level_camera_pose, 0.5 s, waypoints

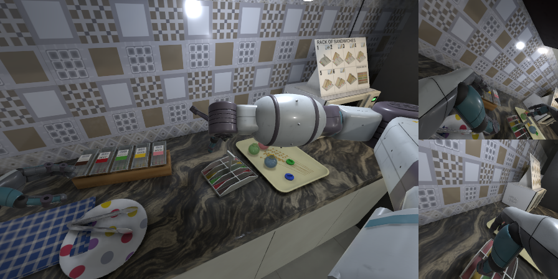R 40 406 567, -23 93 28, 61 -8 79, 55, tips 22 6 153, 22 108 155, 8 55 93. L -401 363 310, 88 30 37, 39 0 -92, 82, tips 21 -7 153, 30 -109 155, 6 -109 154. Base. Head -34 35. Camera 595, 0 57 82, 100 0 0
R510602392477593528561492579055t500500500i500500500m500500500 L400591328588530537539500408082t500500500i500500500m500500500 B500500500 E500500

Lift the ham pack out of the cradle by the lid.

R493602396473595517505484599030t502518481i503485480 Lt500501500
